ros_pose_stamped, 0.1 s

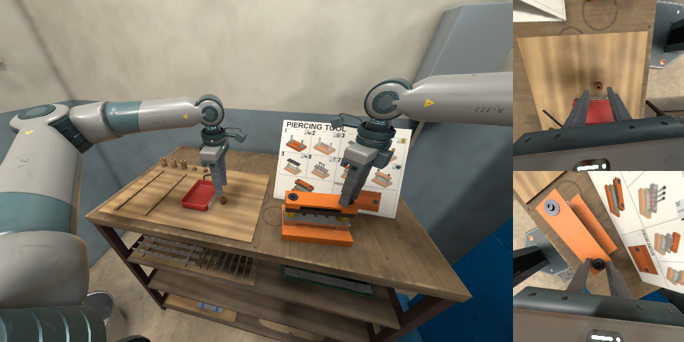R 562 -74 136, 0 0 -100, 85 -52 0, 39. L 526 321 87, 0 0 -100, -97 -25 0, 42. Base. Head 22 33. Camera 138 36 463, 77 30 -55, 37 -93 0
right_pose: {position: {x: 0.5624, y: -0.0738, z: 0.1362}, orientation: {x: 0.873, y: 0.487, z: -0.001, w: 0.001}}
right_gripper: {position: 0.0386}
left_pose: {position: {x: 0.5264, y: 0.3209, z: 0.0869}, orientation: {x: 0.791, y: -0.612, z: 0.000, w: 0.000}}
left_gripper: {position: 0.0420}
base: {forward: 0.0000, left: 0.0000, turn_left: 0.000}
head: {pan: 0.375, tilt: 0.583}

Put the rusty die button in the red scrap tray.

right_pose: {position: {x: 0.5630, y: -0.0738, z: 0.1362}, orientation: {x: 0.637, y: 0.771, z: -0.002, w: 0.001}}
left_pose: {position: {x: 0.5266, y: 0.3216, z: 0.0531}, orientation: {x: 0.791, y: -0.612, z: 0.002, w: 0.001}}
head: {pan: 0.373, tilt: 0.584}
